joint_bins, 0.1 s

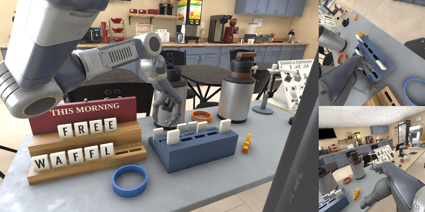R joints 29 -22 46 125 87 -87 -16, 299 -305 1049, 52 62 -58, 85 -45 28, 96, tips 15 -12 123, 21 106 124, 4 106 125, -13 107 122, -28 104 102. L joints 64 43 -89 103 55 -83 -31, 387 173 899, -15 25 -96, -38 88 29, 30, tips 15 -24 124, 24 -69 125, 6 -69 125, -10 -40 66, -21 -39 59. Torso joints 665. Base. Camera -141 107 1173, 91 14 -39, 16 -99 2

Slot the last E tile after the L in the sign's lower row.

128 128 128 128 128 128 128 255 128 128 128 128 128 128 128 128 128 128 128 128 128 128 128 117 124 134 127 113 129 156 80 128 128 128 128 128 128 128 128 128 128 128 128 128 128 128 128 128 128 128
